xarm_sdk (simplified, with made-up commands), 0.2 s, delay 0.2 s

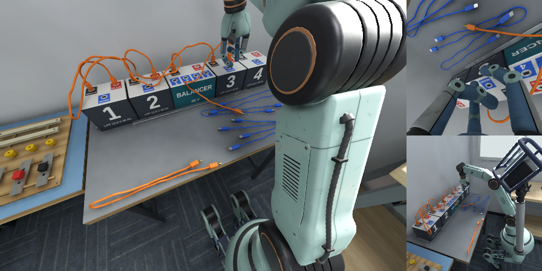R 509 -143 206, -3 -23 -97, 92 37 -12, 30, tips 0 28 102, 18 10 146, -18 11 146. Base. Camera 87 180 448, 54 -24 -81, -41 -91 0
arm.set_servo_cartesian([509.0, -142.7, 206.5, -173.1, 11.6, 113.2])
arm.set_gripper_position(182)
arm.move_thumb(0.0, 28.1, 102.2)
arm.move_index(17.8, 10.3, 146.5)
arm.move_middle(-18.0, 10.8, 146.4)
base.move(0.0, 0.0, 0.0)

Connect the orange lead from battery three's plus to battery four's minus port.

arm.set_servo_cartesian([478.9, -121.6, 151.5, -153.5, 8.8, 129.8])
arm.move_thumb(0.0, 28.0, 101.5)
arm.move_index(17.8, 10.6, 146.4)
arm.move_middle(-17.6, 10.7, 146.1)
base.move(0.0, -0.1, 0.0)
